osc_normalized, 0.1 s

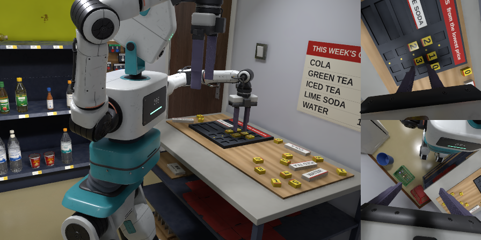R 340 -153 424, 0 0 -100, 0 100 0, 128. L 381 518 72, 0 0 -100, 81 59 1, 40. Base. Camera 536 -972 584, -28 91 -31, 95 31 5

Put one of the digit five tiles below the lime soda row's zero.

[0.000, 0.000, 0.000, 0.000, 0.000, 0.000, -1.00, 0.081, -0.062, 0.003, 0.000, -0.001, -0.260, 0.38, 0.000, 0.000, 0.000]
